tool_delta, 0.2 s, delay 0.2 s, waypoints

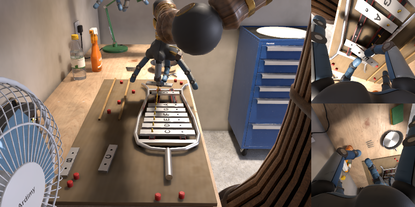R -172 190 1505, 0 100 0, 53 0 -85, 23, tips 0 -21 179, 146 0 158, 0 21 179, -144 0 159. L 29 415 1015, 0 100 0, -29 0 -96, 18, tips 0 18 163, 129 0 170, 0 -19 163, -127 0 172. Base. Camera 499, 0 44 90, 100 0 0

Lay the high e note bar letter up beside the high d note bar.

R499501499t500500500i500500500m500500500r498500498 L511452514500499469485t500486489i494500503m499521484r503500501
